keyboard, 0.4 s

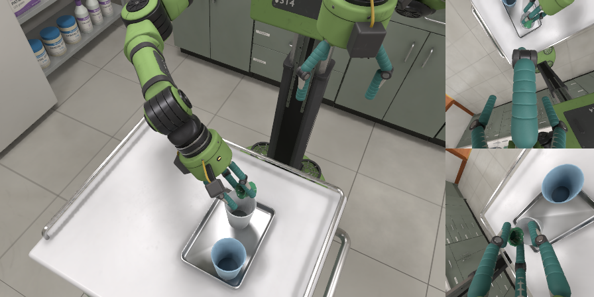R 42 620 356, 55 81 -22, -61 21 -77, 36. L 166 368 400, 0 100 0, -88 0 47, 102. Camera 1667, 1 80 60, 100 -1 0

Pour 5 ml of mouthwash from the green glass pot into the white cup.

R> a28 r4 w1 k8 q3 j14 x2
